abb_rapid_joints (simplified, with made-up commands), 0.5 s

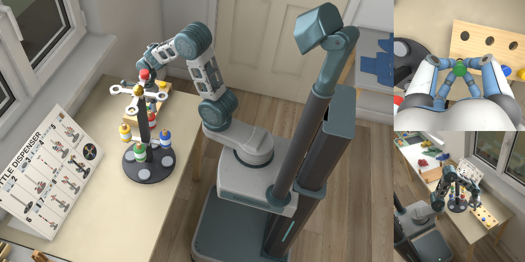R joints 12 6 18 124 -4 32 108, 562 -124 111, 13 2 -99, -56 -83 -9, 27, tips 0 -22 157, 24 0 157, 0 24 157, -23 0 157. Torso joints 583. Base. Camera 65 819 1281, 16 -60 -78, -96 -29 2
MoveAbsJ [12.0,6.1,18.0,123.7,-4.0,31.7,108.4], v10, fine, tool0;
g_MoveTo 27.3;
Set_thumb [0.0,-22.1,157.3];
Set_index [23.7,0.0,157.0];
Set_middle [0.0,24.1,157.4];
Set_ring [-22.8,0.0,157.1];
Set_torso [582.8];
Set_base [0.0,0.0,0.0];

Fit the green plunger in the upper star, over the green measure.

MoveAbsJ [5.9,4.8,12.2,109.3,-3.6,52.1,117.0], v300, fine, tool0;
g_MoveTo 12.4;
Set_thumb [0.0,-6.1,149.3];
Set_index [0.5,0.0,144.8];
Set_middle [0.0,-1.9,143.4];
Set_ring [1.3,0.0,144.1];
Set_base [0.1,0.0,0.0];
